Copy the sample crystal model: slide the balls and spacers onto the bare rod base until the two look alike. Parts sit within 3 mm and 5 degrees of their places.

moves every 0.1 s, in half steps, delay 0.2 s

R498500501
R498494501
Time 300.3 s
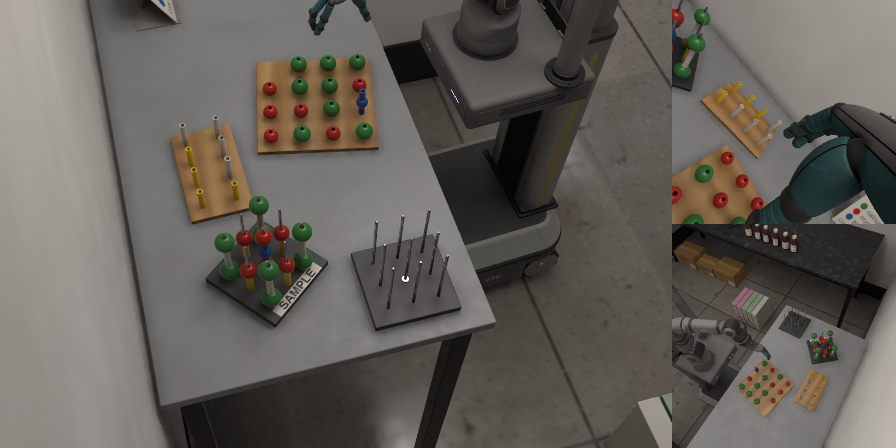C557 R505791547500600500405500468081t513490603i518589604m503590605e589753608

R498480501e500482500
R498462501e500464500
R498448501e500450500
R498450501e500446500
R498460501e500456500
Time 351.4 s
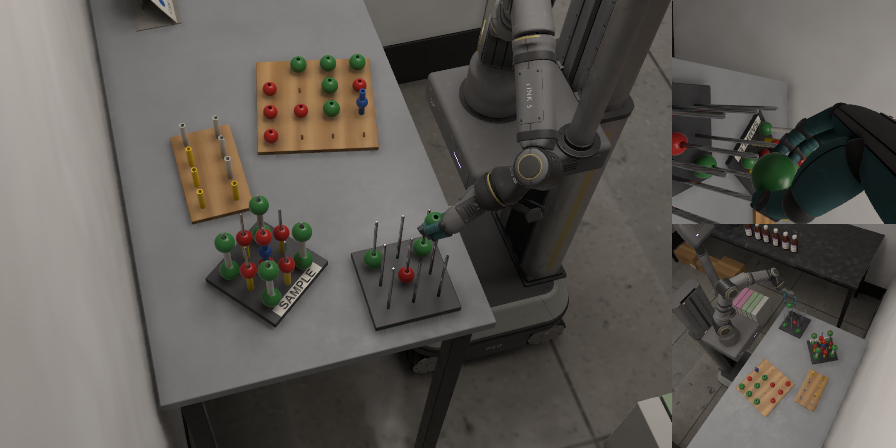C557 R548819450459582541430500429031t513517604i518561605m504561605e581750525

R513510473
hold
hold
hold
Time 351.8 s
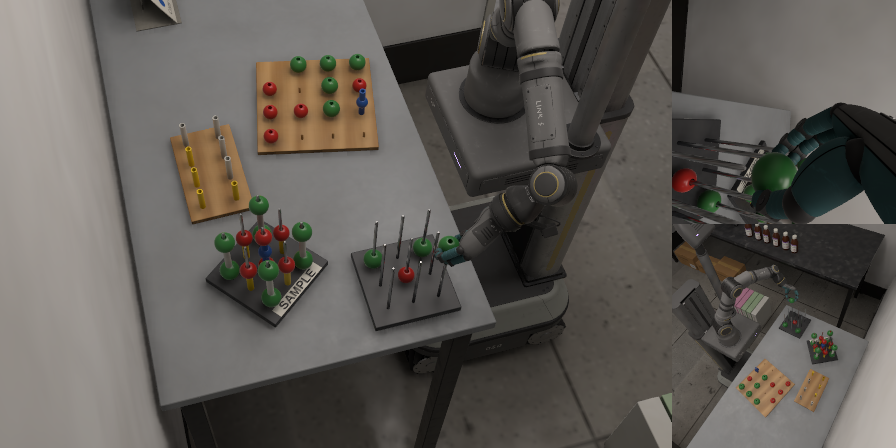C557 R552821443456582537436500424031t513517604i518561605m504561605e581752520

hold
hold
hold
R497498503
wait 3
R496504501
R498508501497500499500
R498514501
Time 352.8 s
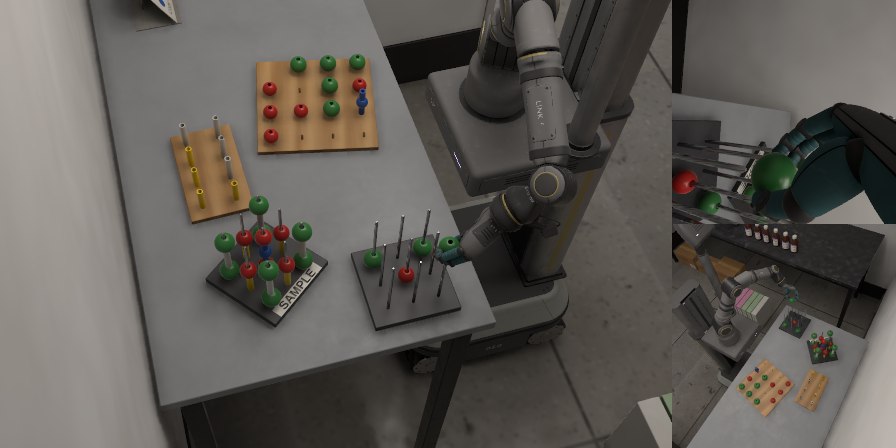C557 R551821444456582537436500424031t513517604i518561605m504561605e581752521

R498516501
R498522501t502514497m500496499
R497528503
R499542503
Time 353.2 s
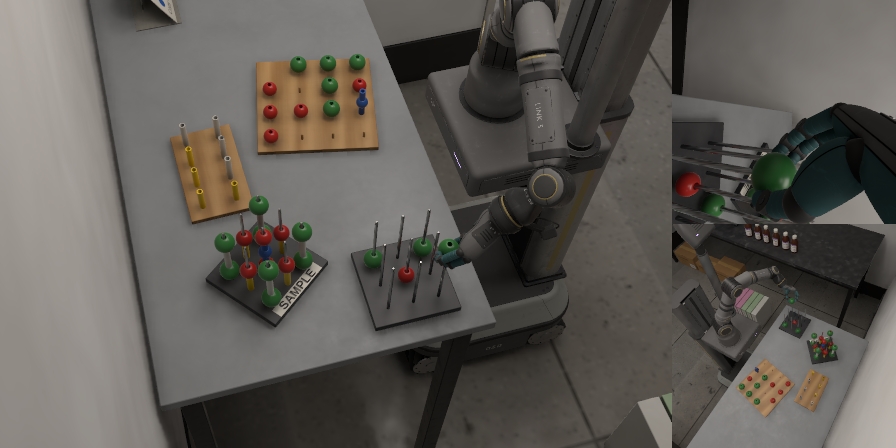C557 R551824443456582536436500424031t513517604i518561605m504561605e581753520

R497558503
R498578501t501510498i499494499m500497499
R498594501
R498604501
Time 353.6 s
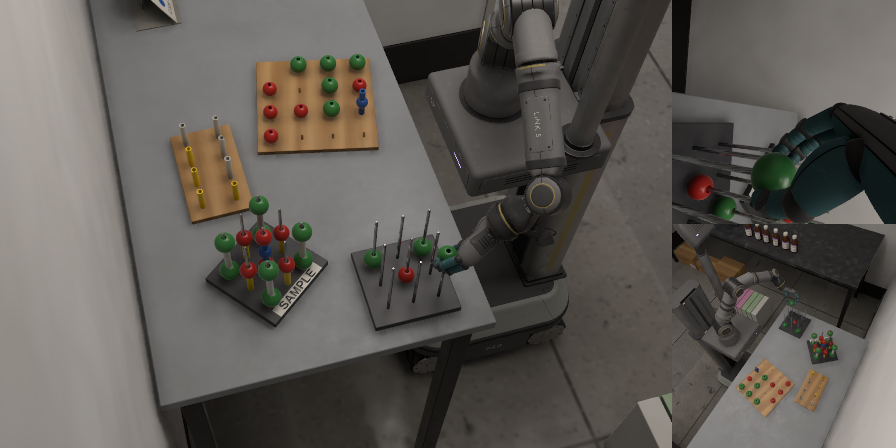C557 R551832443456582537436500424031t514517604i518561605m503561605e580755516

R497608503
R497600503
R499586503
R498566501t500511498i500493499
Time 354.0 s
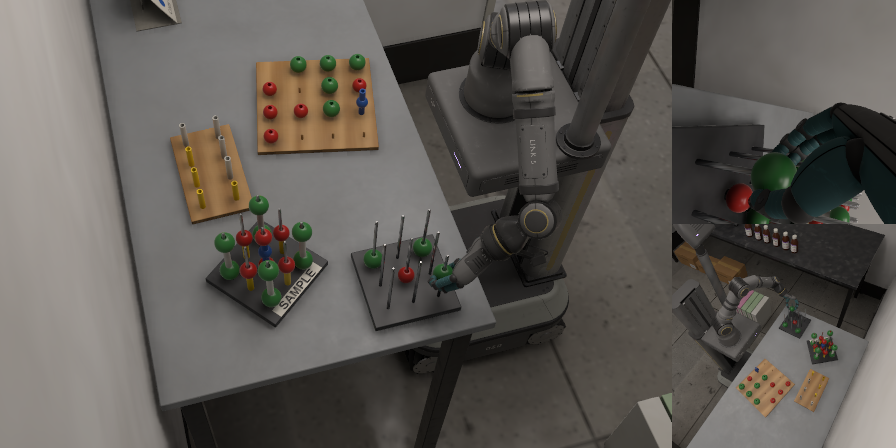C557 R551851443456582537435500424032t514517604i517561605m503560605e580761508

R498546501
R499526503t499511498
hold
hold
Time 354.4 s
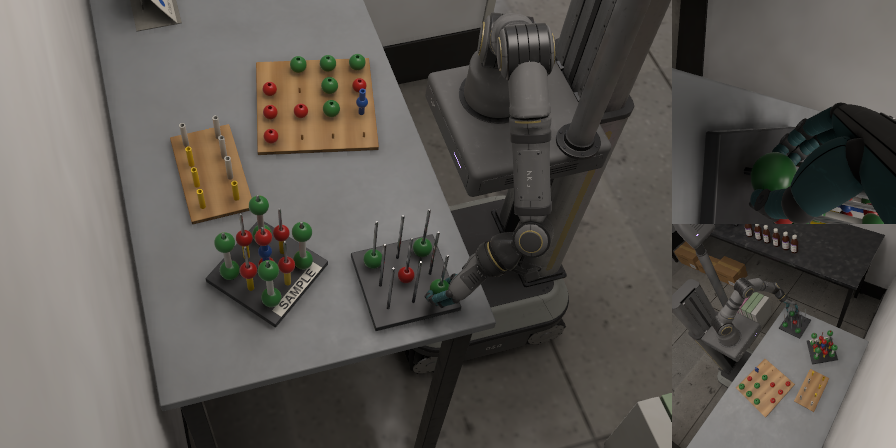C557 R551861443456582537435500424031t514517604i518561606m503561605e580766504

hold
R496498501t500508499i500494499m501497500
R496494501t500503500i500498500m500499500
R498482501t500499500i500501500m500501500
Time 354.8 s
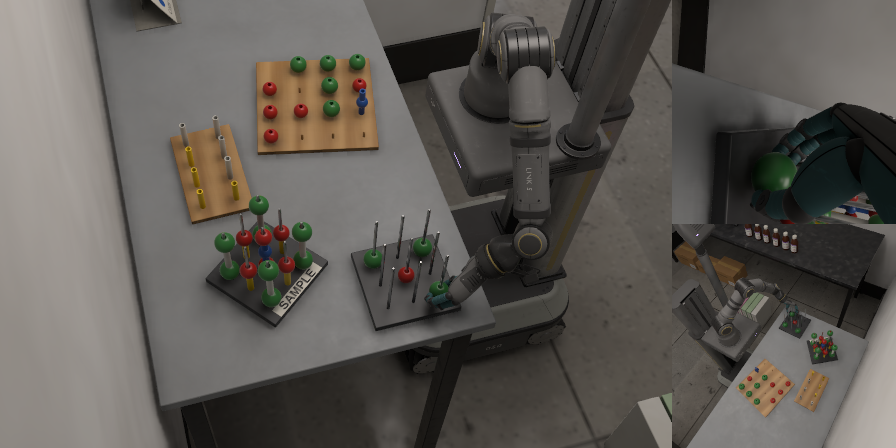C557 R551861444456582536436500423032t513517604i518561606m503561605e580766504

R498462501t500499500i500502500
R498434501t500498500i500502500m500502500
R498410501t500498500i500502500m500503500
R498388501t500496500i500504500m500505500
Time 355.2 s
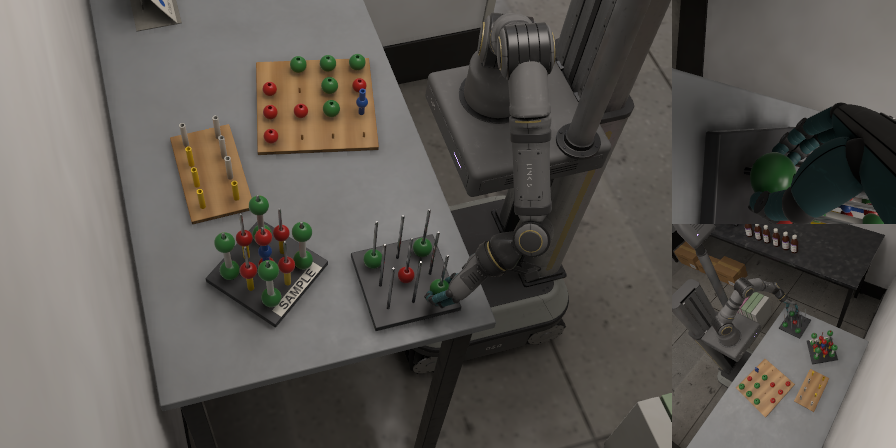C557 R551856443456582536436500424036t513514605i518563606m503562605e580763506

R497374503t500498500i500504500
R494368513502506499500
R487372527502514499500
R473398558502522499500
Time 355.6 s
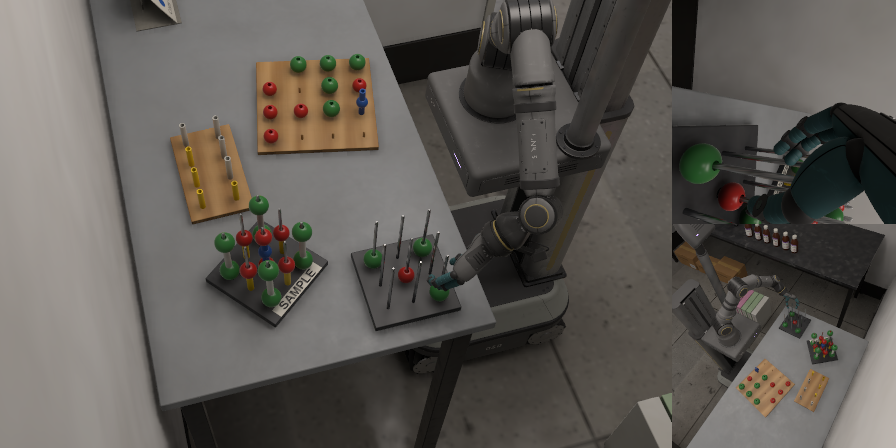C557 R551836444457582536435500424042t513512605i518567606m503567605e580755516

R461426588501528502500
R451458611501534502500t499500500
R445480622500538500500t499498500i500502500m500502500
R442498626502540499500t500497500
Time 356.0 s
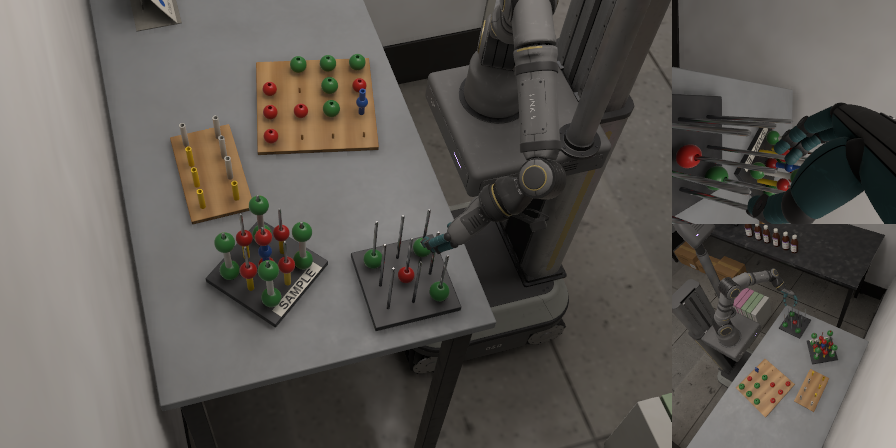C557 R545821459463582543423500436043t513512605i518567606m503567605e581749527

R442506628502540499500m500502500
R442514628502542499500
R442518628500544500500
R444522625500544500500
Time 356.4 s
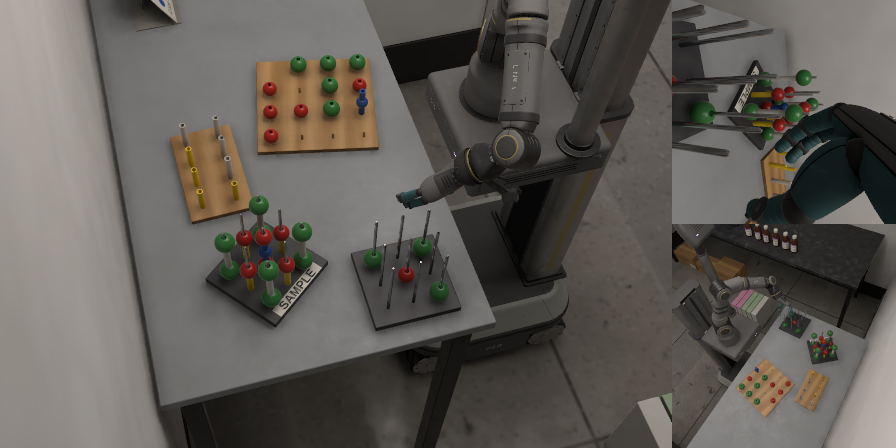C557 R537822478473582550412500453047t513509605i518569606m503569605e582745538

R444524625501544502500
R444528625502544499500
R444530625502544499500
R444532625502544499500
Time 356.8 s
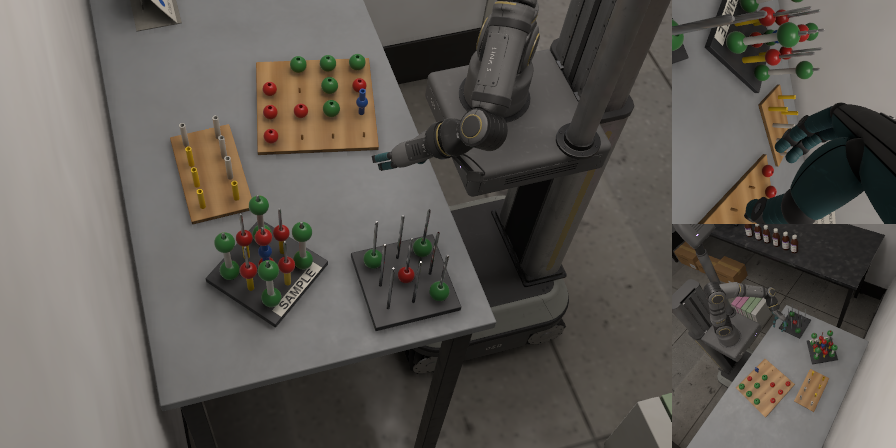C557 R528826499487582555403500477047t513509605i518569606m503569605e582744544

R444534625500544500500
R445534624500544500500
R445536624501544502500
R447538622503544501500
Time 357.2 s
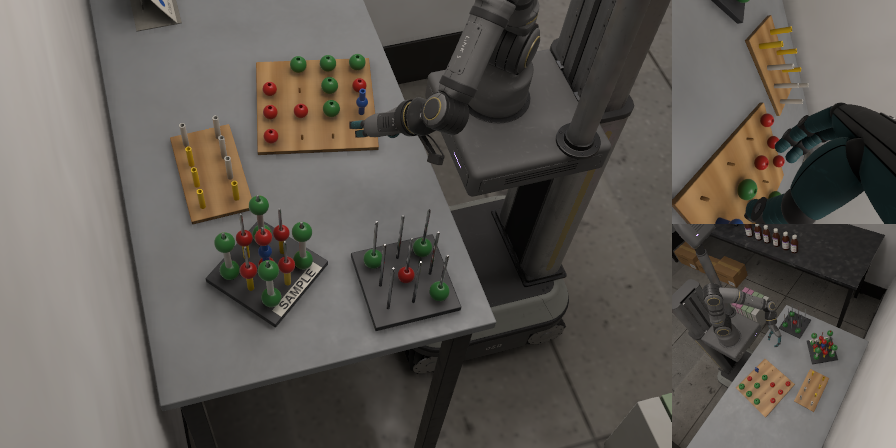C557 R518832523504582557400500506047t513509605i518569606m503569605e581744546

R445540622503542501500
R447542622500540500500
R447544622500538500500
R447546622500538500500
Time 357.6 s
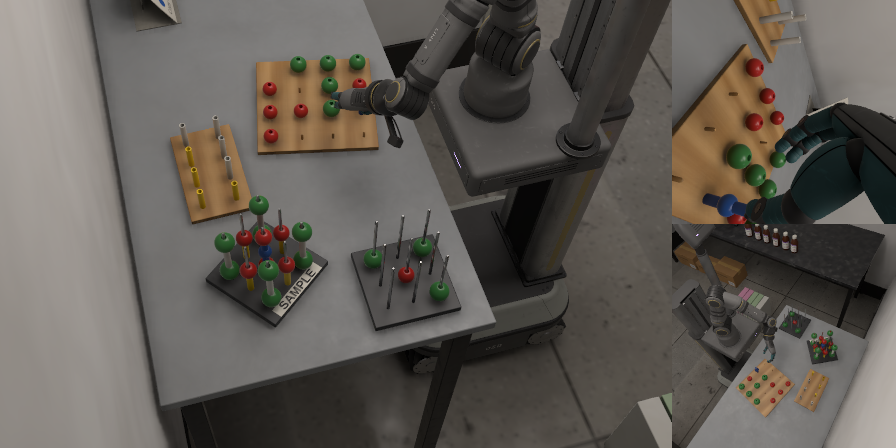C557 R510839544518582555405500531047t513509605i518569606m503569605e575745544

R448548619500536500500
R451546611501532502500
R457542598501526502500
R467534575501520502500
